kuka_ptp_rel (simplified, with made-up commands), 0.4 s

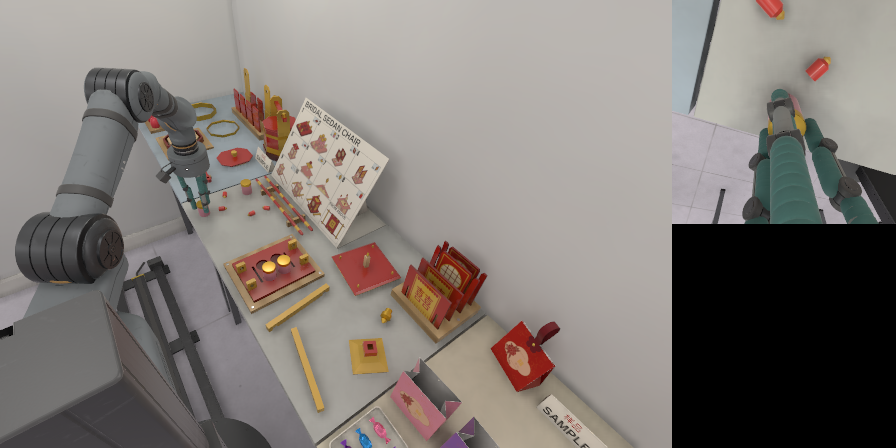R joints 22 13 58 75 -14 54 -24, 582 -319 789, 1 0 -100, -42 -91 0, 33. Torso joints 721. Base. Camera -294 -171 1505, 57 -44 -70, -57 -82 5

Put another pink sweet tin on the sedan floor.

PTP_REL {A1 1.32, A2 2.09, A3 -8.28, A4 11.46, A5 0.99, A6 -3.67, A7 -7.57}
GRIP(30.5)
